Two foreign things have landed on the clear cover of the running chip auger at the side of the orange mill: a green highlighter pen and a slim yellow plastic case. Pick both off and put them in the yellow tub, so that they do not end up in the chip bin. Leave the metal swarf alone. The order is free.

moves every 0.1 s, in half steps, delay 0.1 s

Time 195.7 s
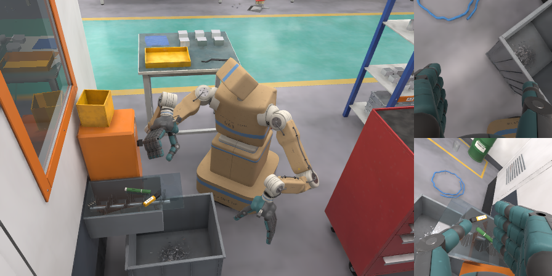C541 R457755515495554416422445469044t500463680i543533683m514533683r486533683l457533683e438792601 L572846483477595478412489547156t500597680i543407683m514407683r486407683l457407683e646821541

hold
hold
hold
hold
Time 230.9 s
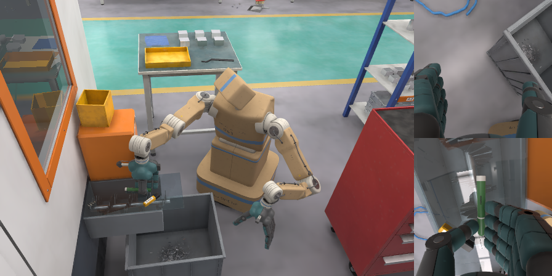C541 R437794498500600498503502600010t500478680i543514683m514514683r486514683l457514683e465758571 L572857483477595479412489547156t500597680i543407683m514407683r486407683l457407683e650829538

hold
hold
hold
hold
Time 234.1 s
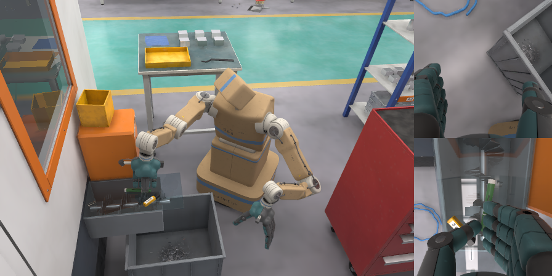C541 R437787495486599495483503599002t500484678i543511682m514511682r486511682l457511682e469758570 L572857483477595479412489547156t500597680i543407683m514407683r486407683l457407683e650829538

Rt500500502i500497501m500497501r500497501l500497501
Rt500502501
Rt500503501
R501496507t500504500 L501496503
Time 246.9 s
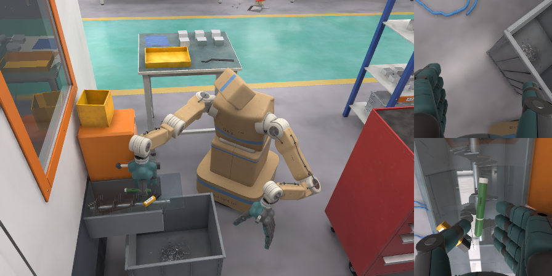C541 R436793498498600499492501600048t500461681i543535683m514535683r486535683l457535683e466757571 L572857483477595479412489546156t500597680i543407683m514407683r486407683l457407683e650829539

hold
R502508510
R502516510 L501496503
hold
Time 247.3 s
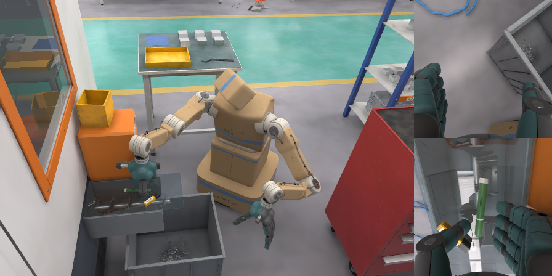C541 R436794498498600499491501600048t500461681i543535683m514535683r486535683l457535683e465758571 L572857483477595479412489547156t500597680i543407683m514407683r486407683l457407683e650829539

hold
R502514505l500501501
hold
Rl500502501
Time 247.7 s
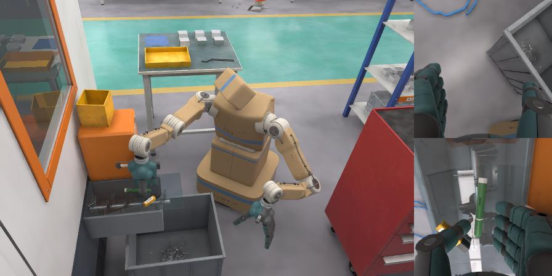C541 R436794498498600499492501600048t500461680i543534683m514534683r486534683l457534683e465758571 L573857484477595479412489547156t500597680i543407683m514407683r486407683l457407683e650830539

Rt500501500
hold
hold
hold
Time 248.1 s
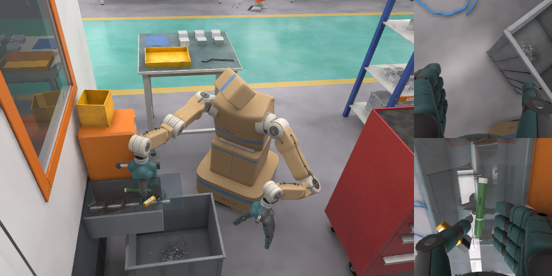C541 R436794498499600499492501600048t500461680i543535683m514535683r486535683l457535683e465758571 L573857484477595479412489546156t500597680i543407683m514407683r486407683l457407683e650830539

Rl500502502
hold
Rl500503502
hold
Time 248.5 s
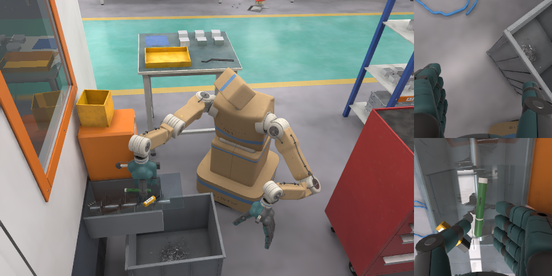C541 R436794498499600499492501600048t500461680i543535683m514535683r486535683l457535683e465758571 L573857484477595479412489546156t500597680i543407683m514407683r486407683l457407683e650830539

hold
hold
hold
hold
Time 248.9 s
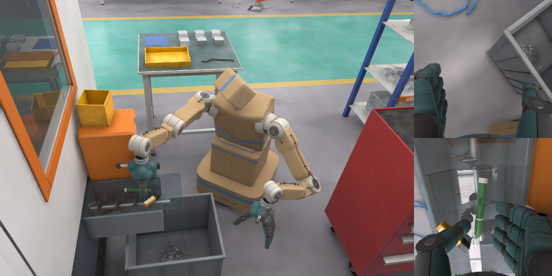C541 R436794498499600499492501600048t500461680i543535683m514535683r486535683l457535683e465758571 L573857484477595479412489546156t500597680i543407683m514407683r486407683l457407683e650830539

hold
Rl500504502
hold
hold
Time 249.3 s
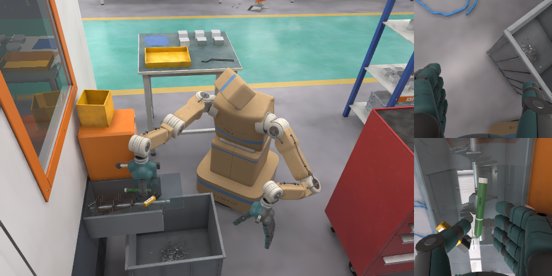C541 R436794498499600499492501600048t500461680i543535683m514535683r486535683l457535683e465758571 L573857484477595479412489546156t500597680i543407683m514407683r486407683l457407683e650830539

hold
hold
hold
Rl500505503
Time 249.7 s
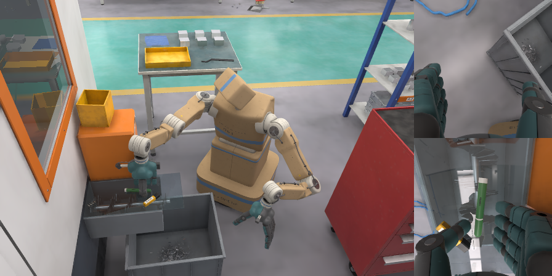C541 R436794498499600499492501600048t500461680i543535683m514535683r486535683l457535683e465758571 L573857484477595479412489546156t500597680i543407683m514407683r486407683l457407683e650830539

hold
R501514507500500500500
R503514508501500498500t500502500i500499500m500499500r500499500l500502502
Rt500505500i500495500m500495500r500495500l500496501
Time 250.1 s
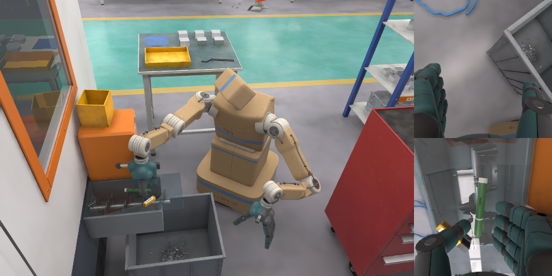C541 R436794498499600499492501600048t500461680i543535683m514535683r486535683l457535683e465757572 L573857484477595479412489546156t500597680i543407683m514407683r486407683l457407683e650830539

R503514508500500500500l500495500
Ri500495500m500495500r500495500l500495500
Rt500505500i500495500m500495500r500495500l500495500
Rt500505500i500495500m500495500r500495500l500495500
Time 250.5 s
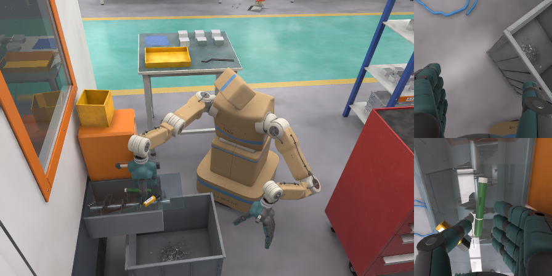C541 R436794498500600499492501600041t500464680i543531683m514531683r486531683l457531683e466756572 L573857484477595479412489547156t500597680i543407683m514407683r486407683l457407683e650830539

Rt500505500i500495500m500495500r500495500l500495500
Rt500505500i500495500m500495500r500495500l500495500
Rt500505500i500495500m500495500r500495500l500495500
Rt500505500i500495500m500495500r500495500l500495500
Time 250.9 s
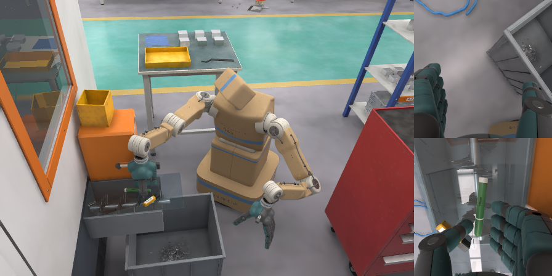C541 R436794498500600499492501600033t500467680i543526683m514526683r486526683l457526683e466756572 L573857484477595479412489546156t500597680i543407683m514407683r486407683l457407683e650830539

Rt500505500i500495500m500495500r500495500l500495500
Rt500505500i500495500m500495500r500495500l500495500
Rt500505500i500495500m500495500r500495500l500495500
Rt500505500i500495500m500495500r500495500l500495500
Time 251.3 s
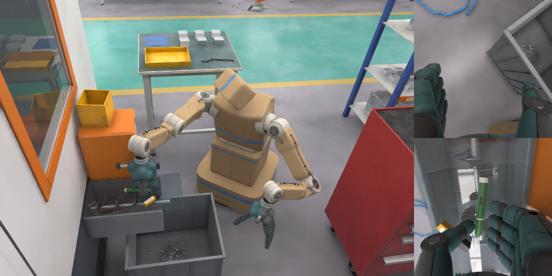C541 R436794498500600498491502600024t500470680i543520683m514520683r486520683l457520683e466756572 L573857484477595479412489546156t500597680i543407683m514407683r486407683l457407683e650830539

Rt500505500i500496500m500496500r500496500l500496500
Rt500505500i500496500m500496500r500496500l500496500
Rt500505500i500496500m500496500r500496500l500496500
Rt500505500i500496500m500496500r500496500l500496500
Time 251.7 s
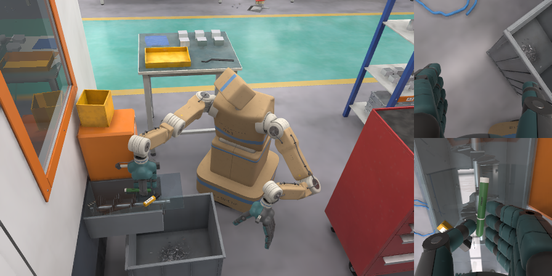C541 R436794498500600498491502600017t500473680i543516683m514516683r486516683l457516683e465757572 L573857484477595479412489546156t500597680i543407683m514407683r486407683l457407683e650830539

Rt500505500i500496500m500496500r500496500l500496500
Rt500501500i500496500m500496500r500496500l500496500
Ri500495500m500501500r500501500l500495500
Ri500498500m500501500r500501500l500498500
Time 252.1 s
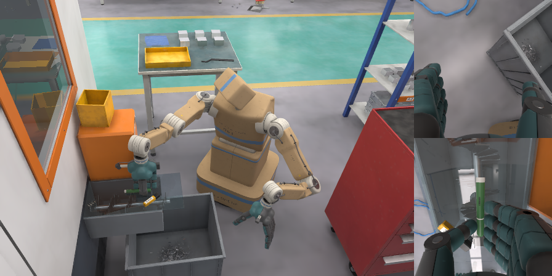C541 R436794498500600498491502600012t500474681i543512684m514512684r486512684l457512684e465757572 L573857484477595479412489546156t500597680i543407683m514407683r486407683l457407683e650830539

Rt500505499i500500499m500500499r500500499l500500499
Rt500508497i500498499m500498499r500498499l500498499
Rt500510497i500497499m500497499r500497499l500497499
Rt500510497
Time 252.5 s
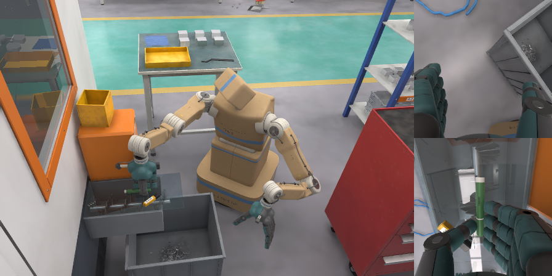C541 R436794498500600498491502600012t500475680i543512683m514512683r486512683l457512683e465757572 L573857483477595479412489546156t500597680i543407683m514407683r486407683l457407683e650830539

hold
hold
hold
hold
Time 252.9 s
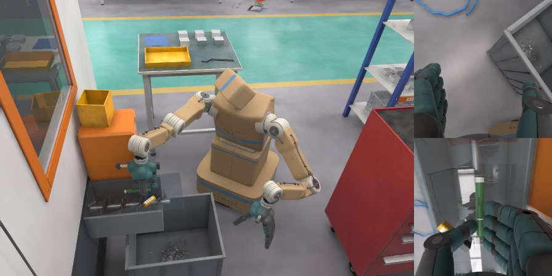C541 R436794498500600498491502600010t500475680i543511683m514511683r486511683l457511683e466756572 L573857484477595479412489546156t500597680i543407683m514407683r486407683l457407683e650830539

hold
hold
hold
hold
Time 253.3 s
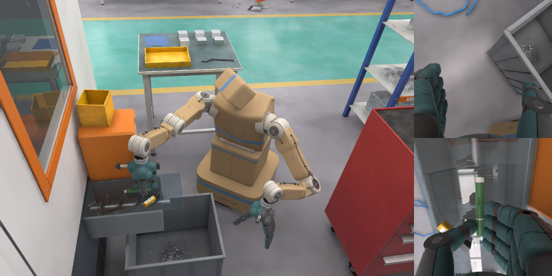C541 R436794498500600498491502600010t500475680i543511683m514511683r486511683l457511683e466756572 L573857484477595479412489547156t500597680i543407683m514407683r486407683l457407683e650830539

hold
hold
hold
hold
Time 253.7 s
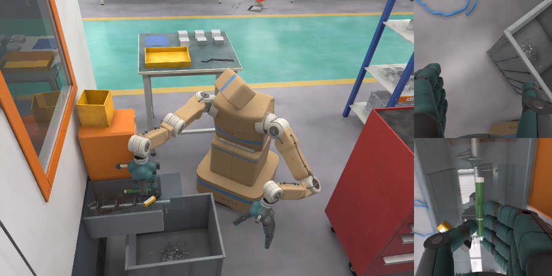C541 R436794498500600498491502600010t500475680i543511683m514511683r486511683l457511683e466756572 L573857484477595479412489547156t500597680i543407683m514407683r486407683l457407683e650830539

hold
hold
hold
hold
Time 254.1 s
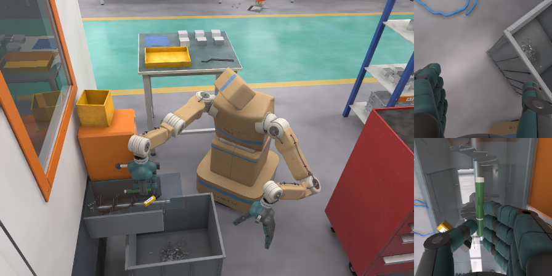C541 R436794498500600498491502600010t500475680i543511683m514511683r486511683l457511683e466756572 L573857484477595479412489546156t500597680i543407683m514407683r486407683l457407683e650830539

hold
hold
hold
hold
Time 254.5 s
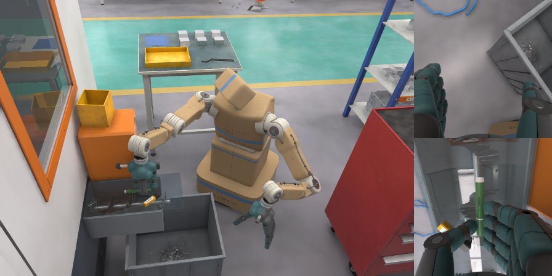C541 R436794498500600498491502600010t500475680i543511683m514511683r486511683l457511683e466756572 L573857484477595479412489546156t500597680i543407683m514407683r486407683l457407683e650830539

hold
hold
R501508513
R502500514500500500500
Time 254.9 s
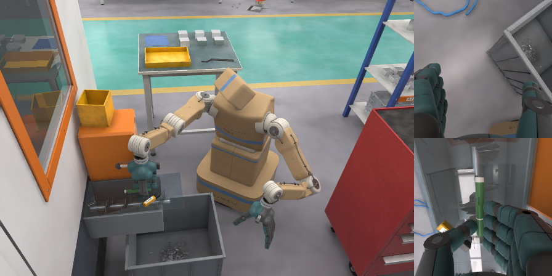C541 R436794498500600498491502600010t500475680i543511683m514511683r486511683l457511683e466756572 L573857484477595479412489546156t500597680i543407683m514407683r486407683l457407683e650830539

R501492512499498502500
R500484509499494506500
R502476505499486513500t500508498i500496498
R501478503498482514500t500503499i500498499
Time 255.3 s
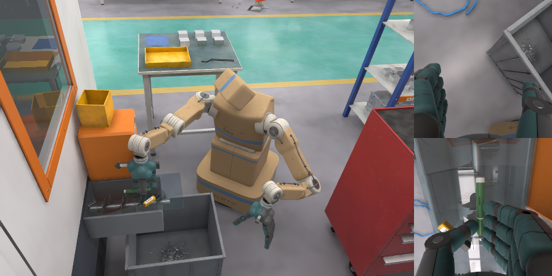C541 R436792498498600498489502599005t500479679i543510683m514510683r486510683l457510683e466756572 L572857483477595479412489547156t500597680i543407683m514407683r486407683l457407683e650829538

R500476500498478519500t500502500m500498500r500498500l500498500
R498476499499474522500t500497502i500500501m500500501r500500501l500500501
R499486502501482513500t500500502i500499501m500499501r500499501l500499501
R501496507i500499501m500499501r500499501l500499501
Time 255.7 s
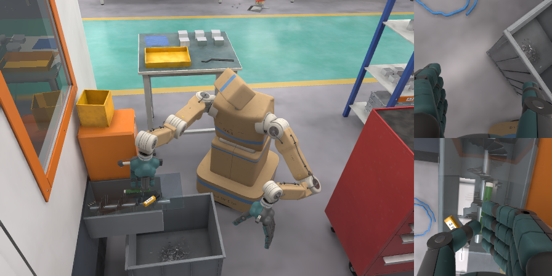C541 R435786496483598496471499596001t500482679i543509683m514509683r486509683l457509683e469757570 L573857483477595479412489547156t500597680i543407683m514407683r486407683l457407683e650829539

Rt500502501
R502498510t500503501
Rt500504500
Rt500504500
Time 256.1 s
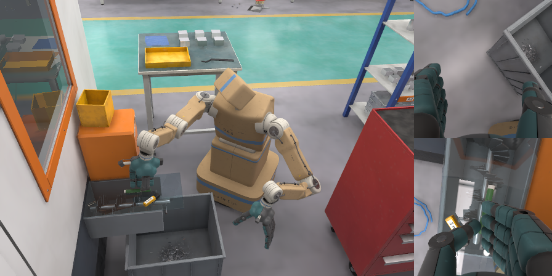C541 R435786496483598496470498595000t500483680i543508684m514508684r486508684l457508684e469757570 L572857483477595479412489547156t500597680i543407683m514407683r486407683l457407683e650829539

Rt500505500 L501496503
hold
Rt500501500i500499500m500499500r500499500l500499500
Rt500504498i500498499m500498499r500498499l500498499
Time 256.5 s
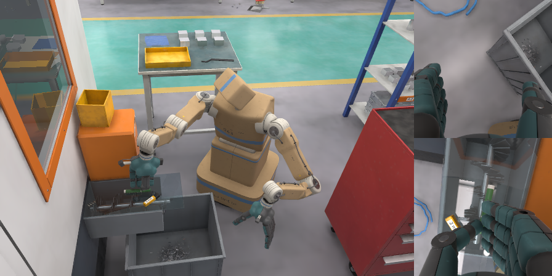C541 R435786496483598496470499595000t500487680i543508684m514508684r486508684l457508684e469757570 L572857484477595479412489546156t500597680i543407683m514407683r486407683l457407683e650829539

Rt500507496i500496498m500496498r500496498l500496498
Rt500508496
Rt500503498i500498499m500498499r500498499l500498499
Rt500500501i500500501m500500501r500500501l500500501
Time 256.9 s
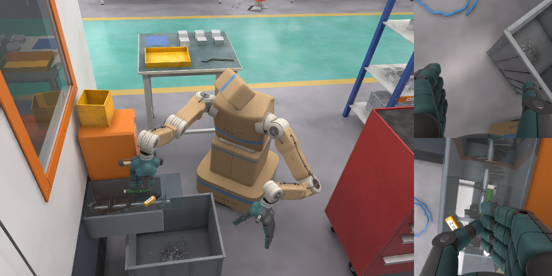C541 R435786496483598496470499595000t500489679i543506683m514506683r486506683l457506683e469757570 L573857484477595479412489547156t500597680i543407683m514407683r486407683l457407683e650829539

hold
hold
Ri500500499m500500499r500500499l500500499
Ri500500499m500500499r500500499l500500499
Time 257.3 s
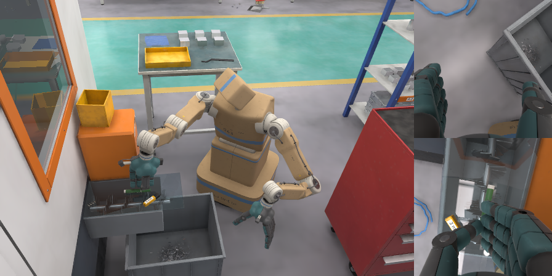C541 R435786496483598496470499595000t500488680i543507684m514507684r486507684l457507684e469757570 L573857484477595479412489546156t500597680i543407683m514407683r486407683l457407683e650829539

hold
Rt500501499
Ri500499500m500499500r500499500l500499500
Rt500501499
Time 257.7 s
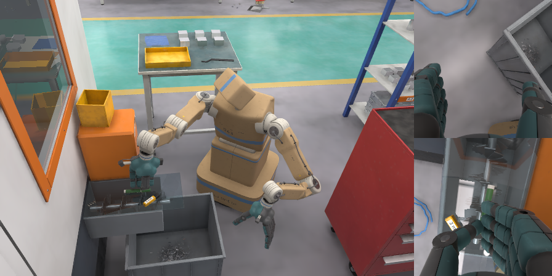C541 R435786496483598496470499595000t500488680i543507683m514507683r486507683l457507683e469757570 L573857484477595479412489547156t500597680i543407683m514407683r486407683l457407683e650829539

hold
hold
hold
hold
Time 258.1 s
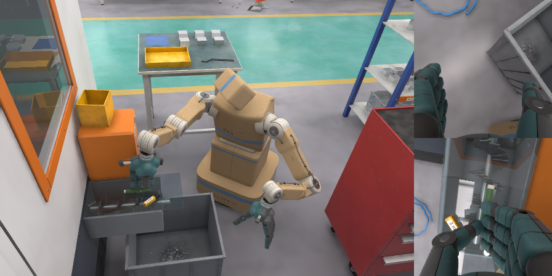C541 R435786496483598496470499595000t500488680i543507683m514507683r486507683l457507683e469757570 L573857484477595479412489547156t500597680i543407683m514407683r486407683l457407683e650829539

hold
hold
hold
hold
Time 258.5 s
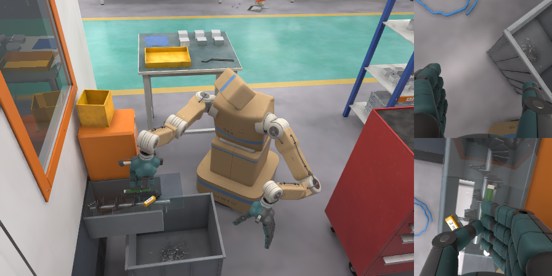C541 R435786496483598496470499595000t500488680i543507683m514507683r486507683l457507683e469757570 L573857484477595479412489547156t500597680i543407683m514407683r486407683l457407683e650829539

hold
hold
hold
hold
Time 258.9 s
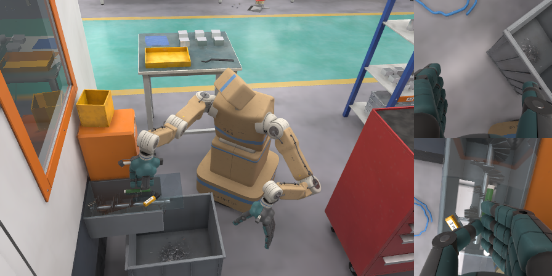C541 R435786496483598496470499595000t500488680i543507683m514507683r486507683l457507683e469757570 L573857484477595479412489547156t500597680i543407683m514407683r486407683l457407683e650829539

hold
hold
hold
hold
